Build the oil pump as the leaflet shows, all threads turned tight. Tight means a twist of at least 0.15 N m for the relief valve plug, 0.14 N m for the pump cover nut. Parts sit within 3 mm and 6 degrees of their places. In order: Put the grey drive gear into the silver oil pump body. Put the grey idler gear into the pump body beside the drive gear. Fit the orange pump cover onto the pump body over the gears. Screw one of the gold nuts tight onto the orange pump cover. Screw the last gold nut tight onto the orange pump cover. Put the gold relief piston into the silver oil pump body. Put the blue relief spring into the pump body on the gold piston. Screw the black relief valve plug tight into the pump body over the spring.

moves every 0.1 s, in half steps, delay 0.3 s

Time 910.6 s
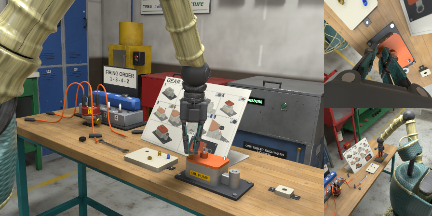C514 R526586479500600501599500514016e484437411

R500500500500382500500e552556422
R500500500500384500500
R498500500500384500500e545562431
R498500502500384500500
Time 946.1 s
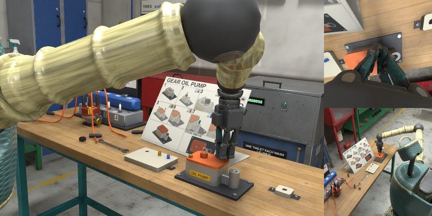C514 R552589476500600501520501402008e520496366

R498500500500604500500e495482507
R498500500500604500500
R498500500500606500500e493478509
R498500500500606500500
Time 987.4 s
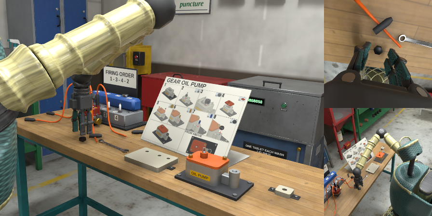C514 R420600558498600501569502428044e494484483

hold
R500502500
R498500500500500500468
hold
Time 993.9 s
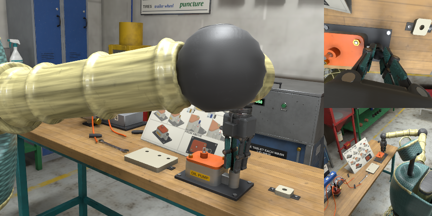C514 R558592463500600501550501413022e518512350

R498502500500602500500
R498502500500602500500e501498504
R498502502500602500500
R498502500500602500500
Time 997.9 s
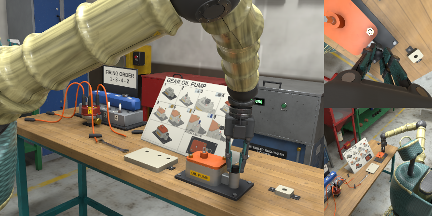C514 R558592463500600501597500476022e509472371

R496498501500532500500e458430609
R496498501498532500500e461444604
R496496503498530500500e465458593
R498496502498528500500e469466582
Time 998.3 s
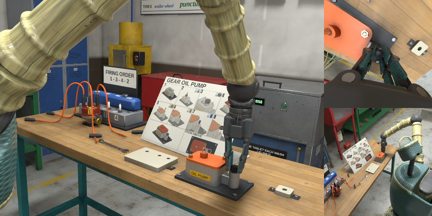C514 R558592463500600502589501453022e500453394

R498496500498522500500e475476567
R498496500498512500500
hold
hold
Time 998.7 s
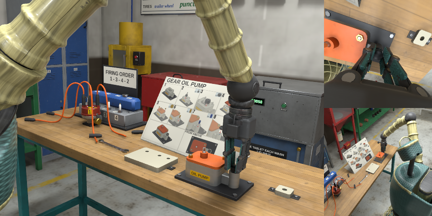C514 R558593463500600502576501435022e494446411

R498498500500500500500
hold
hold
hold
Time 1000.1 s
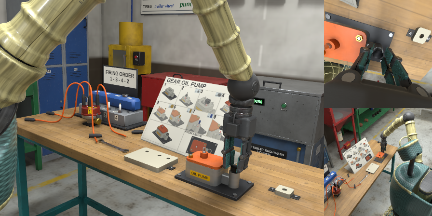C514 R557591463500600501580501440031e492444413

R502502500500386500500e534538415
R498500502500382500500e534544415
R498498500500384500500e531548418
R500500500500384500500e530552424
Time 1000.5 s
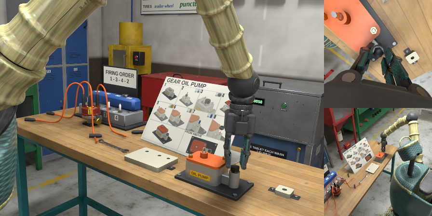C514 R557590463500600501599500511031e498450397

R500502500500382500500
R498500500502382500500e527556434
R498500502502384500500e526558437
R500500500500386500500e523556447
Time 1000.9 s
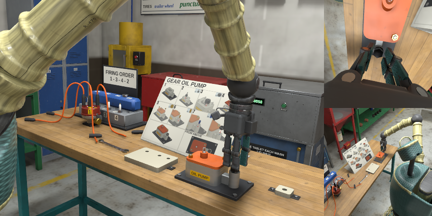C514 R557590463500600501563499577031e503458384

R500500500500388500500
R498498502500390500500e516546461
R498498500500394500500
R498500500500394500500e513542469
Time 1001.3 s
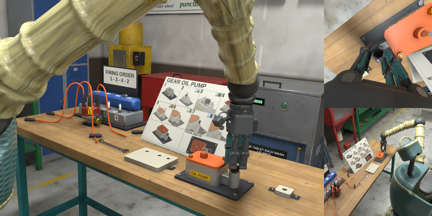C514 R558590463500600501471499596031e509473369

R498500502502394500500
R498500500502392500500e510538474
R500500500500394500500e510536478
R498500500500394500500
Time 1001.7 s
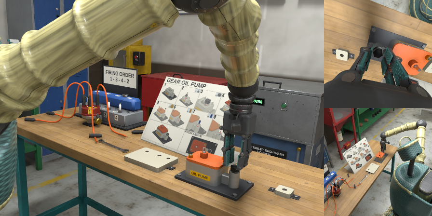C514 R557590463500600501411499546031e512482363

R498500502500394500500e507530483
R498498500500394498500
R500498500500396500500e506528485
R500500500500398500500
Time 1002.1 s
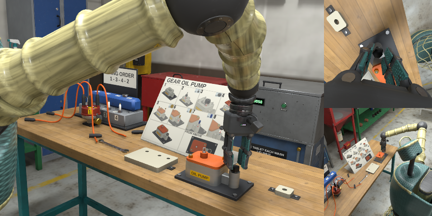C514 R557590463500600501405500468031e514489359

R500500502502398500500
R498498502500398500500e504520489
R498498500500398500500
R498500500500398500500
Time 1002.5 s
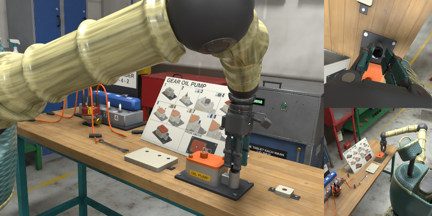C514 R558590463500600501455501411031e515494356

R498502500500396500500e505520491
R498504500500396500500
R500508500500406500500
R500510502500434500500e504516497
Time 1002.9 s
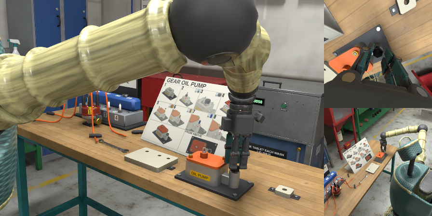C514 R557590463500600501530501405031e516498354

R498510502500464500481
hold
hold
hold
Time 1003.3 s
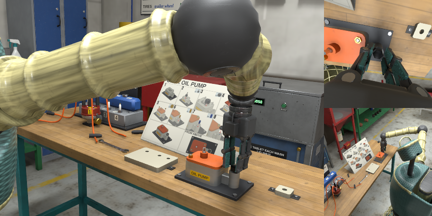C514 R558592463500600501573500432026e517501354

R498498500500504500500
R498498500500512500500
R498498500500532500500
R498498500500566500500
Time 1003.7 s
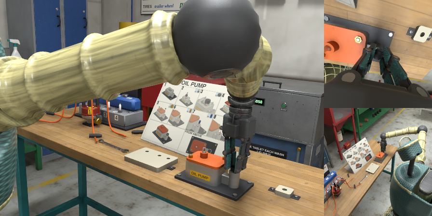C514 R558592463500600501573501432022e517501354

R498500500500592500500e499490504
R498500500500602500500
R498500500500602500500
R498500500500602500500e497486505
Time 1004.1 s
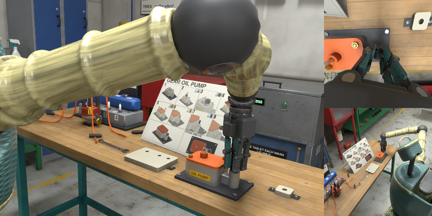C514 R558592463500600501545501411022e516500354

R498500500500602500500
R498500500500600500500e493464517
R498500500500602500500e486442527
R498500498500602500500
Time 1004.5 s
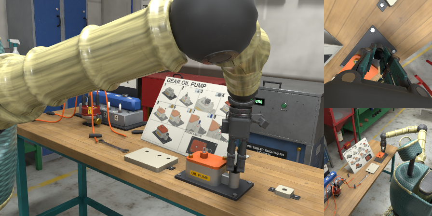C514 R558592463500600501462501408022e516495356

R498500498498606500500e489460520
R498500498498606500500
R498500498500606500500e492466522
R498500498498606500500
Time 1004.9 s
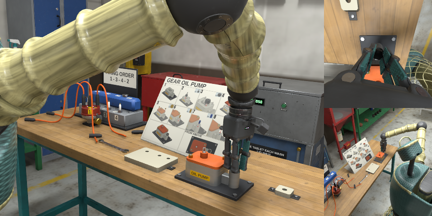C514 R558592463500600501408501461022e513485361

R498500498498606502500e489462528
R498500498498606500500e489464528
R498500498498606500500
R498500498500610502500
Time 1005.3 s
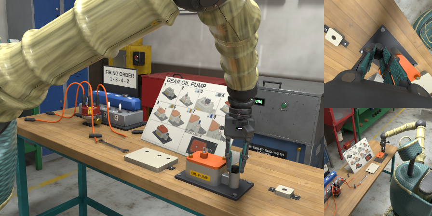C514 R558592463500600502408500540022e511477367

R498500498498612502500e482452548
R498498498498616502500
R498498498498616502500e478448559
R498500498498618500500e475448565
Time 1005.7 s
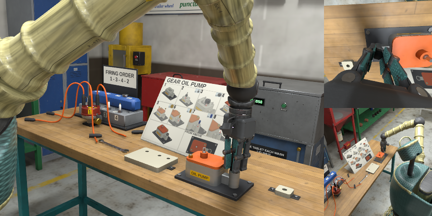C514 R558592463500600502467499594022e507467376

R498500498498618500500
R498500498498616500500e471450580
R498500498498616500500
R498500498498618502500e468460589
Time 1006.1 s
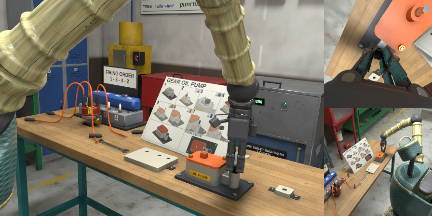C514 R558593463500600502552498586022e502456390

R498500500498618502500
R498500500498618502500e467472593
R498500500498614502500e470478588
R498500500498608502500
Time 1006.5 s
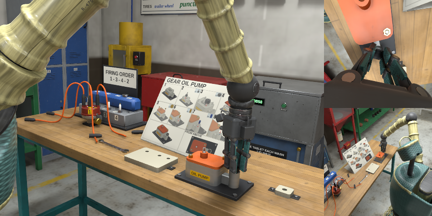C514 R558593463500600502599499514022e495447408

R498500500498582502500
R498500500498542502510
R498500500498520502509
R498500500498514500500e489498532
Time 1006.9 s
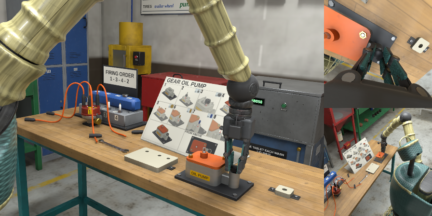C514 R557593463501600502582501442022e489443425

R498500500498508500500
hold
R500498500500500500500
hold
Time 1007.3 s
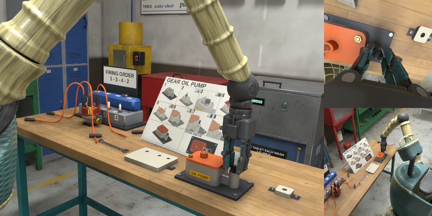C514 R557593463500600501574500433031e488443429

hold
hold
hold
hold
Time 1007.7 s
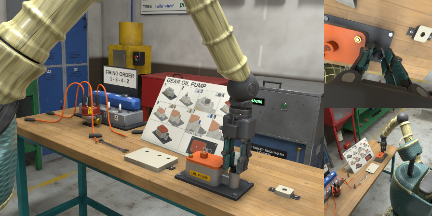C514 R557593463500600501574500433031e487443430

hold
R498490500500490500500e491496508
R498482500500474500500e487490506
R498484500500442500500
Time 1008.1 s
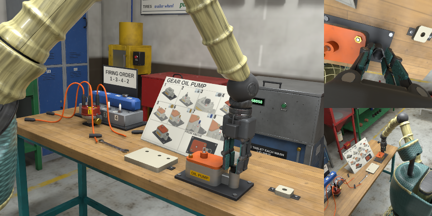C514 R557593463500600501574500433031e487443430

R500492500500410500500
R502498498500392500500e530512416
R502500498500388500500
R500500500500384500500
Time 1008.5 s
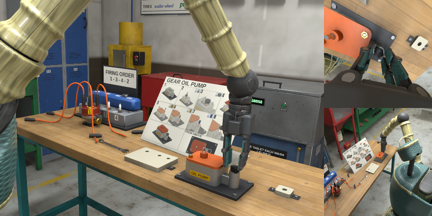C514 R557590463500600501592500460031e486441429

R498498502502382500500e535530407
R498498500502384500500e534536405
R500500498500384500500e534542411
R500502500500384500500
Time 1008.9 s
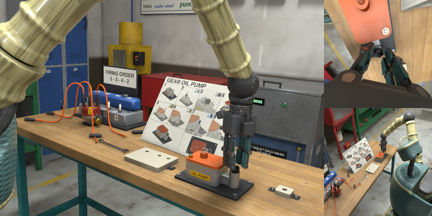C514 R557590463500600501585499553031e494446406

R500500502500382500500e533550419
R500498500500384500500
R498500500500384500500e528554428
R498500502500386500500
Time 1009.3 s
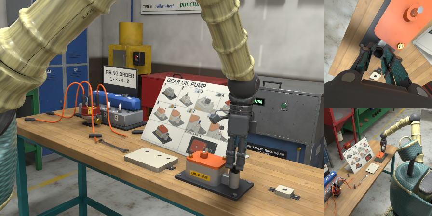C514 R557590463500600501513499599031e502456388

R498500500502386500500e522554441
R498500500502388500500e522554448
R500500500500388500500
R500498502500392500500e516546463
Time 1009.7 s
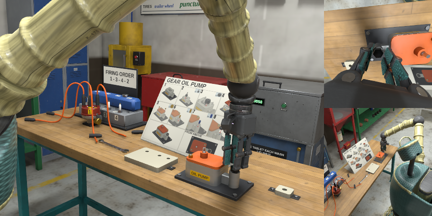C514 R557590463500600501433499574031e507467374

R498498502500392500500
R498500500500392500500e513544467
R498498500500394500500
R498500500500394500500e510538474
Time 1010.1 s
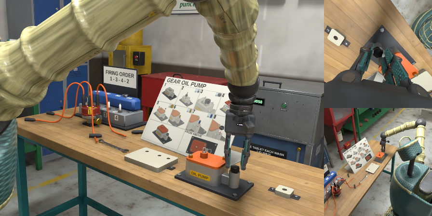C514 R558590463500600501400500501031e511478365

R500498502502394500500
R500500500502392500500
R498500500500392500500e509534482
R498500502500394500500
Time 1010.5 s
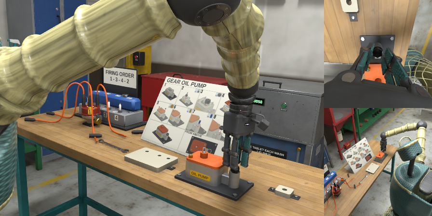C514 R557590462500600501423500437031e512484361

R498500500500396500500
R498498500500398500500e504522489
R498500502502398500500
R500508500502396500500
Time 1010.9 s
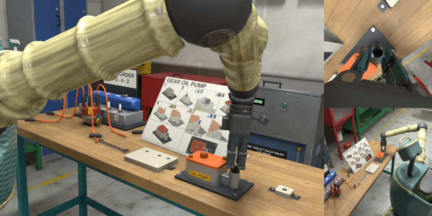C514 R558590462500600501492501400031e514491357

R500512500500418500500e509532490
R498512502500452498481e509532492
R498510500500478500500
R498504500500492500500
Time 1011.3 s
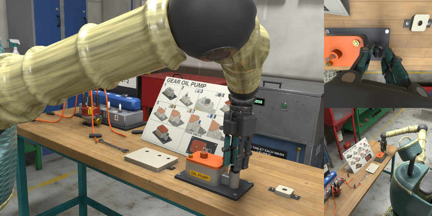C514 R558591462500600501563501422031e515495355

hold
hold
R498500500500508500500
R498500500500520500500
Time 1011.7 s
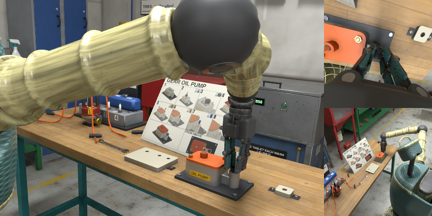C514 R558592463500600501574501433022e516499354

R498500500500548500500
R498500500500582500500e499490506
R498500500500600500500
R498500498500602500500
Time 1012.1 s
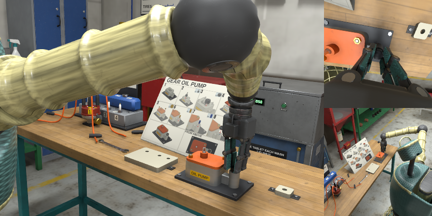C514 R558592463500600501561501421022e516498355

R498500500498600500500
R498500498498602500500e490450526
R500500498500604500500
R500500498498604500500
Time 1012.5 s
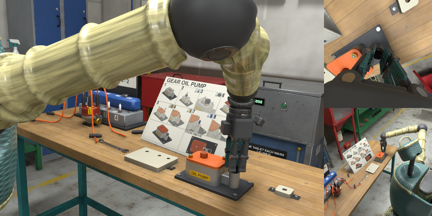C514 R558592463500600501500501400022e516495356

R500500498498606500500
R500500498500608500500e490466522
R500500498498606500500
R500500498498606502500e491464528
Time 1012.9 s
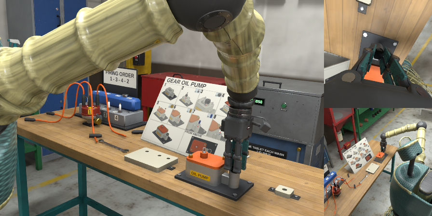C514 R558592463500600502422501437022e513484362

R500500498498606500500
R499500496498608500500e486456535
R499500496498610502500
R499500496498612502500e481450546
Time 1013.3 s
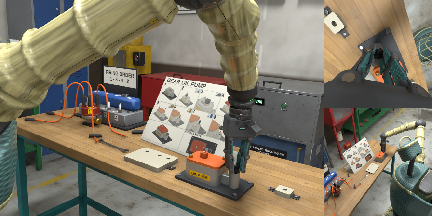C514 R558592463500600502400500502022e511478366

R499500496498616500500e481448554
R497500496498616500500
R499500496498618502500e475446569
R497500496498616502500
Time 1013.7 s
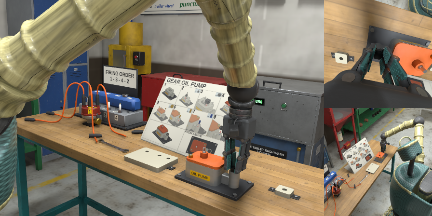C514 R558593463500600502442499582022e507465377

R497500496498618502500e471450578
R497500496498618502500e469454582
R498500498498618500500e470460586
R498500498496618501500
